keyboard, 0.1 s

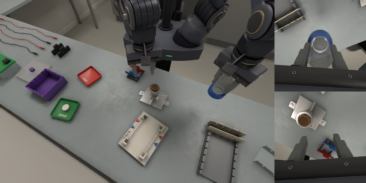R 1 401 339, -1 100 0, -99 -1 -14, 54. L 266 393 262, 0 100 0, -53 0 85, 40. Base. Camera 579, -5 85 53, 100 6 0

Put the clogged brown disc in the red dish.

R> d12 f7 s5 q2 L> x6
